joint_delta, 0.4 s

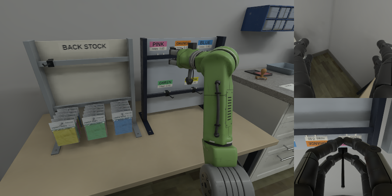R joints 5 32 74 49 42 -85 -73, 726 -180 392, 98 20 -9, -20 98 0, 0, tips 18 -6 146, 18 7 146, -18 8 147, -18 -9 147. L joints 58 23 73 93 122 145 -136, 325 587 371, 52 83 -20, 85 -48 21, 126, tips 18 74 147, 18 -74 147, -18 -74 147, -18 74 147. Torso joints 369. Base. Head -5 27. Camera 124 -7 506, 89 -8 -46, -9 -100 0

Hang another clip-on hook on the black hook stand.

R599586421436594546415500t500502498i500496498m500493497r500507497 L499500500500499500500500 B500500500 E499500
